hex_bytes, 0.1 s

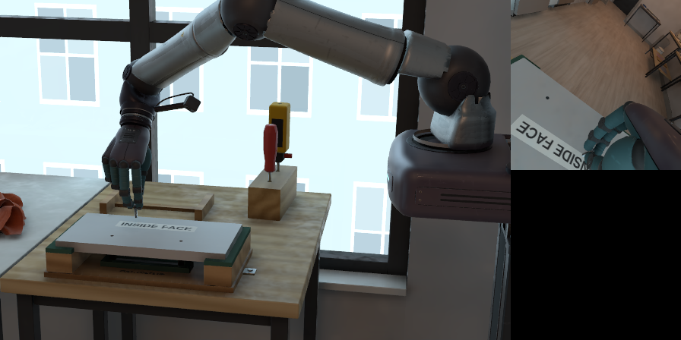R -211 483 1486, 0 100 0, -17 0 -99, 0, tips 15 39 124, 23 53 125, 6 55 125, -10 43 58, -22 41 52. Base. Camera 596, 0 27 96, 100 -2 0

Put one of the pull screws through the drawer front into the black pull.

7B289C80A800800800FFF80080080080080080080080080080080080080980080E800800800
